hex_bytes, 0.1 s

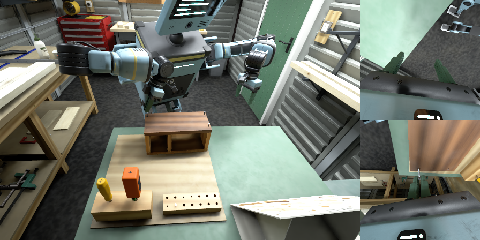R -133 459 649, -37 91 -16, 41 1 -91, 6. L 361 464 782, 0 100 0, -51 0 86, 80. Base. Camera 1461, 3 63 78, 100 -4 0

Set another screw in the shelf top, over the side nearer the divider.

80D7FB82F800800800FF880080080080080080046C800800800
